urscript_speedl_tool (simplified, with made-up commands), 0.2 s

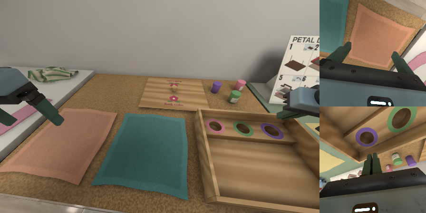R 405 267 225, 17 91 39, -92 1 39, 3. L -309 206 160, 0 100 0, -100 0 0, 110. Base. Head 0 45. Camera 374, 0 71 71, 100 0 0

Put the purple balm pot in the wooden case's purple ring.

right: speedl(in_tool([-0.148, 0.115, -0.011, -0.06, -0.02, -0.12]), a=5)
right: rq_move(181)
left: speedl(in_tool([0.000, 0.000, 0.000, 0.00, 0.00, 0.00]), a=5)
left: rq_move(0)
set_base([0.000, 0.000, 0.00])
set_head([0.00, 0.00])
